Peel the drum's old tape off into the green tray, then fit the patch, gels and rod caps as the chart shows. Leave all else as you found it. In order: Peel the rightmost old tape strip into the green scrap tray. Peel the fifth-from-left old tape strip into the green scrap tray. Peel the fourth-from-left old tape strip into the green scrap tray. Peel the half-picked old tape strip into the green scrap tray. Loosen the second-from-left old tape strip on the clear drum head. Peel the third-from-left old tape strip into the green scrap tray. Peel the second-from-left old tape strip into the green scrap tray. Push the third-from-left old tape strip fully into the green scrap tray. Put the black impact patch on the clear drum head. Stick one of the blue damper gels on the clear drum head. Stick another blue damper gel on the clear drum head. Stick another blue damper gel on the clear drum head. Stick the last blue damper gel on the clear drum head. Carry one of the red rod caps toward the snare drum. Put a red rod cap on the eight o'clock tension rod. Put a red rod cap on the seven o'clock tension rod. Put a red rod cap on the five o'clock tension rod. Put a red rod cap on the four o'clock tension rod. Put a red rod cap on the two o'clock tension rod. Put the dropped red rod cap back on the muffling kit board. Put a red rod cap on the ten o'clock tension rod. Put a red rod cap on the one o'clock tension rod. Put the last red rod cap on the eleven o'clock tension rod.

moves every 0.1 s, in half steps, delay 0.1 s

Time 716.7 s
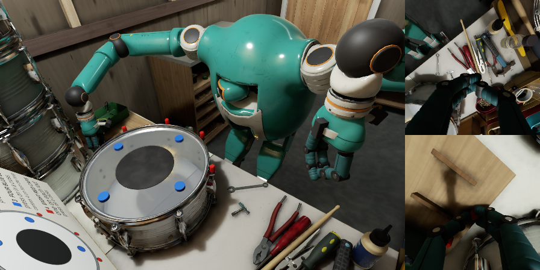C540 R387654421500600500502500400006t500489646i512511647m488512647e410576490 L552593324500600500520500402000t500499639i512507641m488500645e625550334

Ri500492496
Rt500511495i500491496m500491496
Rm500492497
hold
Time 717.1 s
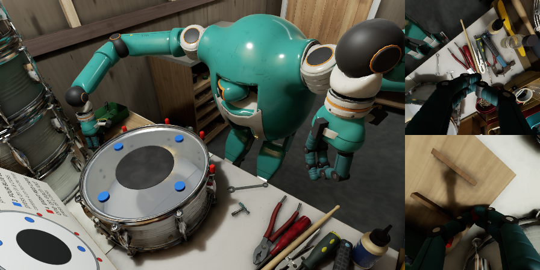C540 R387654421500600500502500400003t500491645i512511646m488511646e410576490 L552593324500600500520500402000t500499639i512507641m488500645e624550334

R500498500
R500484500
R500464500e501476504
R502440501
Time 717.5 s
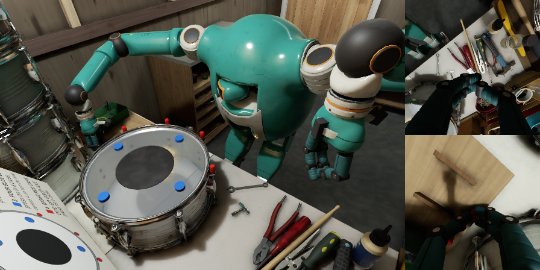C540 R387652421500600500502500400003t500491645i512511646m488511646e410576491 L552593324500600500520500402000t500499639i512507641m488500645e624550334

R505418503
R515400508
R522388511
R528384503
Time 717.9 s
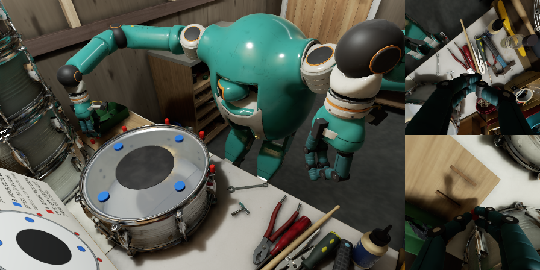C540 R389633422500600500502500400003t500491645i512511646m488511646e411568494 L552593324500600500520500402000t500499639i512507641m488500645e625550334

R530390488500496500500
R529418448501488498500
R527450410501478498500
R523480386500474500500e485516392
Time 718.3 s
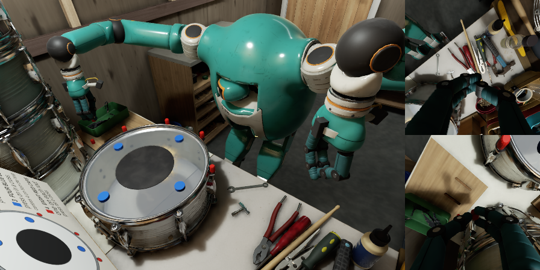C540 R396612415500600500508500400003t500491645i512511646m488511646e411562491 L552593325500600500520500402000t500499639i512507641m488500645e625550334

R520496378500476500500e494510379
R521502380500476500500
R517502381498476501500
R516510394500480500500
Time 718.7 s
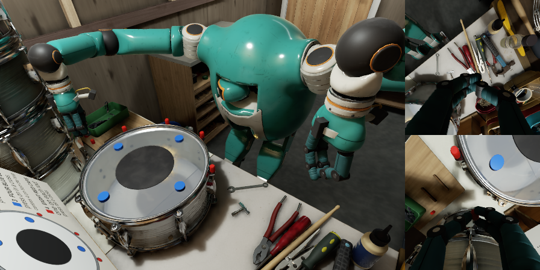C540 R400610386500600500529500404003t500491645i512511646m488511646e410566459 L552593324500600500520500402000t500499639i512507641m488500645e624550334

R517512410500484500500
R514516436498490501500
R508518462
R503512482
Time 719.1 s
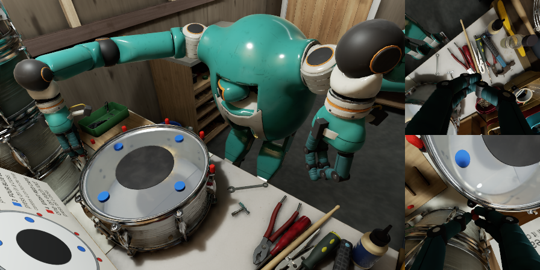C540 R403613371501600500537500407003t500491645i512511646m488511646e414568444 L552593324500600500520500402000t500499639i512507641m488500645e624550334

hold
hold
hold
R503500510498500499500
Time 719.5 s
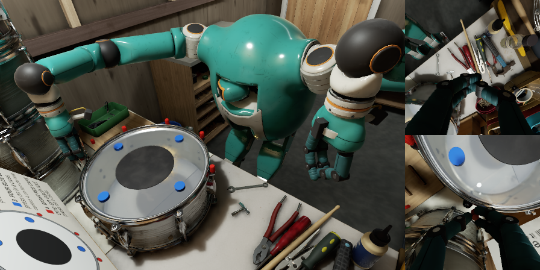C540 R403614370500600500537500407003t500491645i512511646m488511646e415568444 L552593324500600500520500402000t500499639i512507641m488500645e624550334

R505502517496500499500
R503502520495500497500
R503502520495500497500
R501504512
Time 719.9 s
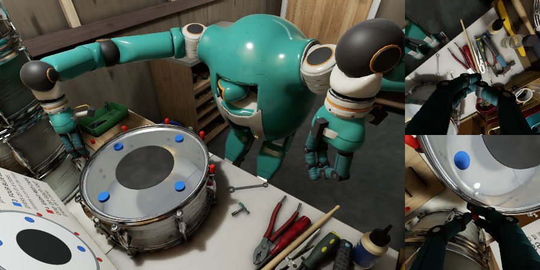C540 R404614374502600497537496407003t500491645i512511646m488511646e413569449 L552593324500600500520500402000t500499639i512507641m488500645e625550334

R499508504498500499500
R500508500
R500508500
R500508500
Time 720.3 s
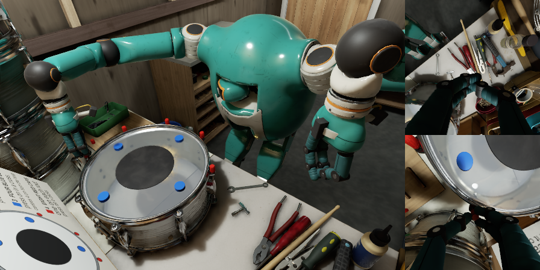C540 R404616375502600495537494407003t500491645i512511646m488511646e412570452 L552593324500600500520500402000t500499639i512507641m488500645e625550334

hold
R501508502
hold
Rt500509496
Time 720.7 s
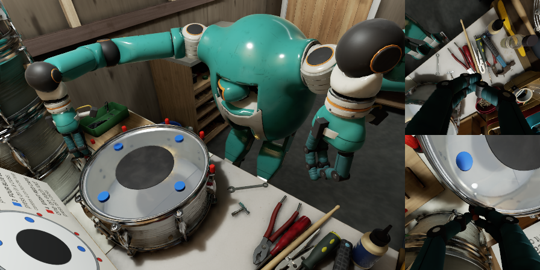C540 R405616375502600495537494407002t500492645i512511646m488511646e412570452 L552593324500600500520500402000t500499639i512507641m488500645e625550334

R498506501
hold
hold
R501502502
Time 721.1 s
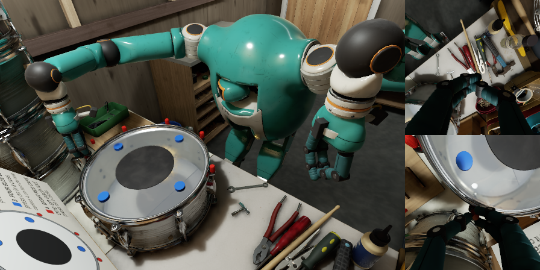C540 R404616375502600495537494407002t500492645i512511646m488511646e412570452 L552593324500600500520500402000t500499639i512507641m488500645e624550334

R501500502
R499500502499500498500
R497498503497500497500
R497498503495500495500
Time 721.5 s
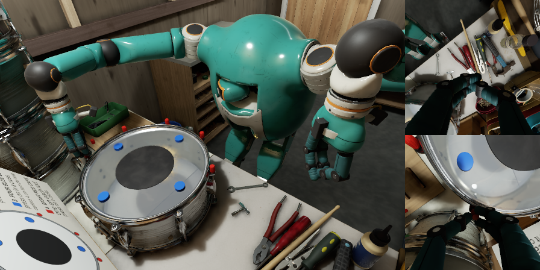C540 R404616375504600494537493407002t500492645i512511646m488511646e412570453 L552593324500600500520500402000t500499639i512507641m488500645e624550334

R499500504492500494500
hold
hold
hold
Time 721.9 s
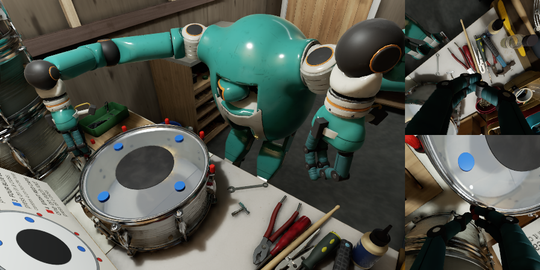C540 R404616376506599491536489408002t500492645i512511646m488511646e411571455 L552593324500600500520500402000t500499639i512507641m488500645e625550334

R500502500
R498504501
R498504501
R500504500
hold
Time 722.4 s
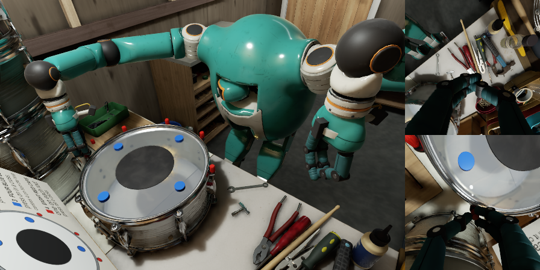C540 R404616376506599491537489408002t500492645i512511646m488511646e411571455 L552593324500600500520500402000t500499639i512507641m488500645e625550334

hold
hold
R501502502t500512495i500488495m500489496
hold
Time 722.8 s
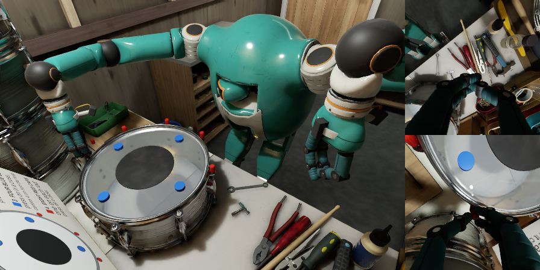C540 R404617376506599491537489408002t500492645i512511646m488511646e411571455 L552593324500600500520500402000t500499639i512507641m488500645e625550334

R498502501t500504499i500496499m500497499
Rt500499500i500501500m500502500
Rt500498500i500502500m500503500
Rt500497499i500503500m500504500
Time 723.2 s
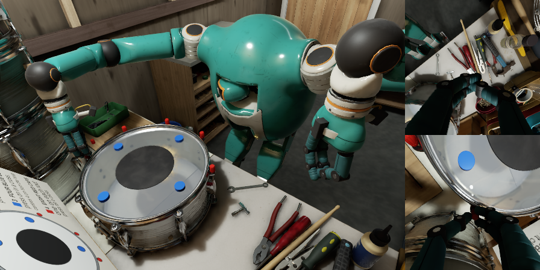C540 R404617376506599491537489408004t500491646i512512647m488511646e411571455 L552593324500600500520500402000t500499639i512507641m488500645e625550334

Rt500496500i500504500m500505500
Rt500489500i500510500m500511500
Ri500511499m500511500
Ri500506500m500505500
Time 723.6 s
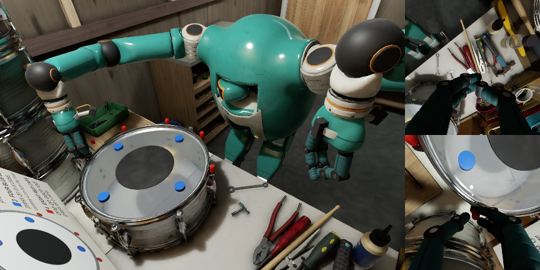C540 R404617376506599491536489408015t500485645i512517647m488517646e411571455 L552593324500600500520500402000t500499639i512507641m488500645e624550334

Rt500497500i500501500m500500501
Ri500498500m500498500
Ri500498500
Rm500499500
R500492500504500501500
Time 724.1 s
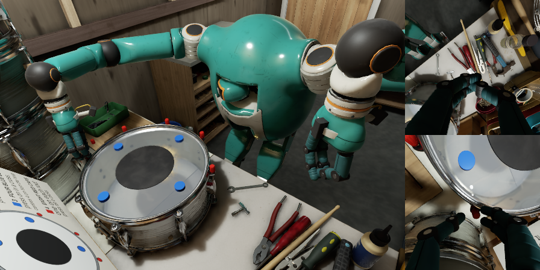C540 R404617376506599491536489408026t500478645i512522646m488521646e411571455 L552593324500600500520500402000t500499639i512507641m488500645e625550334

R501484498508500506500
R505480488511500509500
R509480481513500509500
R512486470510500506500
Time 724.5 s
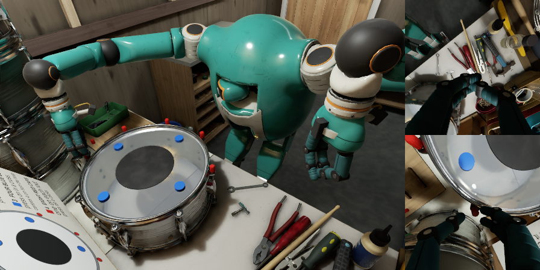C540 R404614375503600496537495407026t500478645i512521646m488521647e412569451 L552593324500600500520500402000t500499639i512507641m488500645e624550334

R513498465
R510508476
R504512491
R499514498
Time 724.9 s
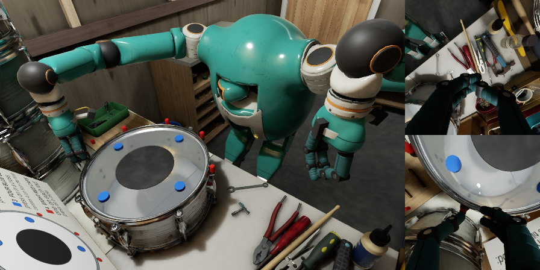C540 R407613369500600500537500407026t500478645i512521646m488521647e415568443 L552593324500600500520500402000t500499639i512507641m488500645e624550334

R500516500e499500502
hold
Rt500499501
hold
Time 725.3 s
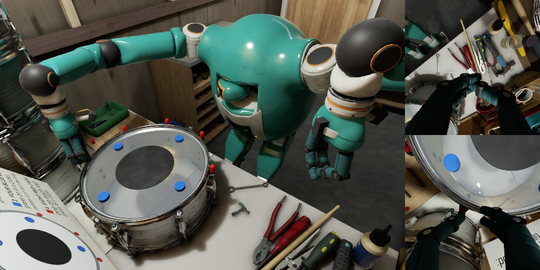C540 R407614369499600500537500407025t500479645i512521646m488521647e415568443 L552593325500600500520500402000t500499639i512507641m488500645e624550334

hold
R500498500
R501480502t500498501
R506460521498502499500
R513450546498504499500t500499500
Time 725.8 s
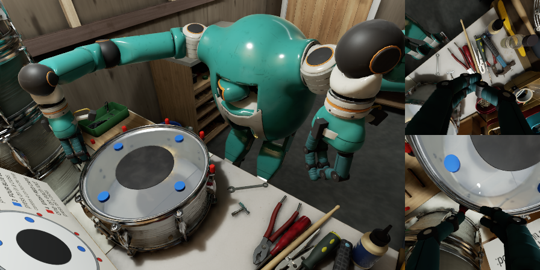C540 R407613369500600501537501407026t500478646i512521646m488521647e415567443 L552593324500600500520500402000t500499639i512507641m488500645e624550334

R517466578500508500500t500501500
R524486603502510499500t500501500
R528494617502510499500e478488618
R528494619500510500500
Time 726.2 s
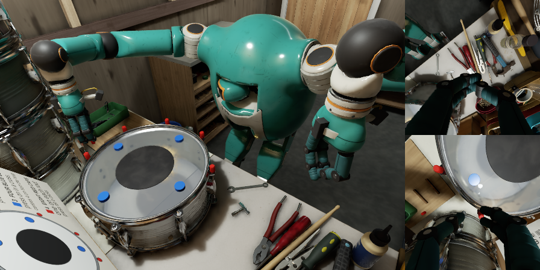C540 R411605385500600500532500405026t500478646i512521646m488521647e411564458 L552593324499600500520500402000t500499639i512507641m488500645e625550334

R528494619502510499500
R527494615501510498500
R526496603501508498500
R522496587501508498500
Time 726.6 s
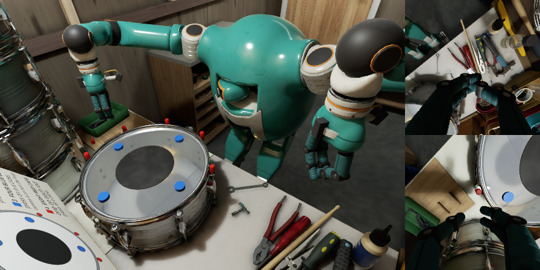C540 R417604410499600499524500403026t500478646i512521646m488521647e410560485 L552593324499600500520500402000t500499639i512507641m488500645e625550334

R516498564
R510498543502504499500
R506500521
R502500506
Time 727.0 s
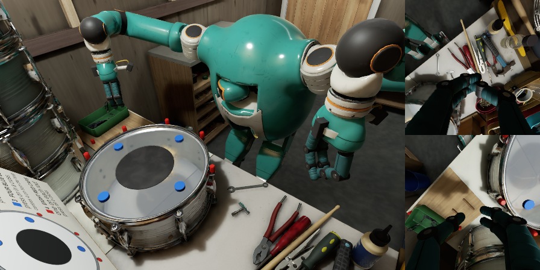C540 R421604425500600500520500402026t500478646i512521646m488521647e415556500 L552593325499600500520500402000t500499639i512507641m488500645e625550334

hold
hold
hold
B499496500
